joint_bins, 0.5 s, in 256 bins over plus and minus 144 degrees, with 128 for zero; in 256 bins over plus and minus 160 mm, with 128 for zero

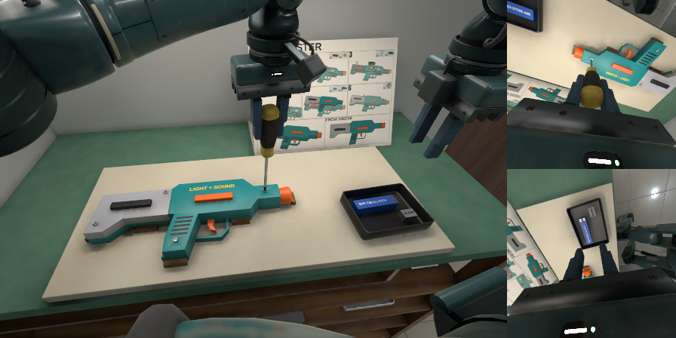R joints 96 88 -70 120 -76 112 -43, 316 -394 221, 0 0 -100, -98 20 0, 30. L joints 108 -19 -89 52 105 -97 -112, 434 -166 222, 1 0 -100, 7 100 0, 29. Torso joints 346. Base. Head -19 43. Camera 107 -27 460, 69 -24 -68, -33 -95 0

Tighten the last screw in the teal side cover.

128 128 128 128 128 128 128 69 127 128 129 128 127 128 110 1 128 128 128 128 128 128
